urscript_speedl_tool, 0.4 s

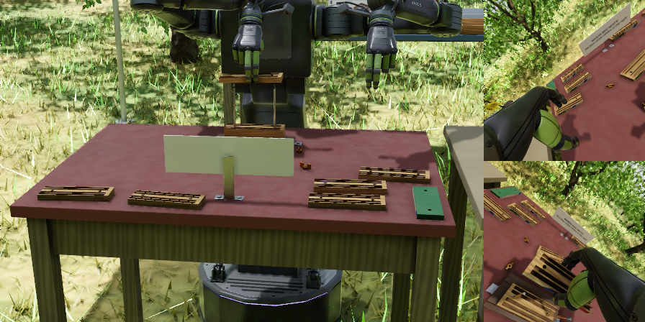R 26 406 1903, 0 100 0, -15 0 -99, 51, tips 15 14 124, 23 79 125, 6 79 125, -10 43 56, -22 42 51. L 332 403 1805, -2 100 1, 16 -1 99, 69, tips 15 -4 125, 24 -89 125, 6 -89 125, -10 -40 66, -21 -39 59. Base. Camera 616, -1 32 95, 100 2 0

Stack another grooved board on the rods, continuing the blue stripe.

speedl(in_tool([0.001, -0.043, 0.002, 0.00, -0.01, 0.00]), a=5) # right
rq_move(161) # right
set_thumb([0.002, 0.004, 0.000]) # right
set_index([0.000, -0.003, 0.001]) # right
set_middle([-0.001, -0.003, 0.000]) # right
set_ring([0.000, 0.000, 0.000]) # right
set_little([0.000, 0.000, 0.000]) # right
speedl(in_tool([0.000, 0.000, 0.000, 0.00, 0.00, 0.00]), a=5) # left
rq_move(70) # left
set_thumb([0.000, 0.000, 0.000]) # left
set_index([0.000, 0.000, 0.000]) # left
set_middle([0.000, 0.000, 0.000]) # left
set_ring([0.000, 0.000, 0.000]) # left
set_little([0.000, 0.000, 0.000]) # left
set_base([0.000, 0.000, 0.000])
